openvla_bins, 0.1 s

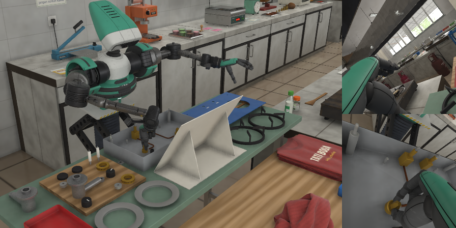R -119 145 1759, -1 92 39, -26 -38 89, 3, tips 12 32 123, 18 56 125, 6 44 65, -10 41 57, -21 39 53. L 393 -214 2126, 69 72 11, -68 58 45, 96, tips 15 12 123, 21 -106 124, 4 -106 125, -13 -107 122, -28 -104 102. Base. Camera 872, 0 -92 -40

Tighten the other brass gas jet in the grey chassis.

128 128 128 128 164 144 0 128 128 128 128 128 128 128 129 127 128 128 128 128 129 127 128 128 128 128 128 128 255 128 128 128 128 128 128 128 128 128 128 128 128 128 128 128 128 128 128
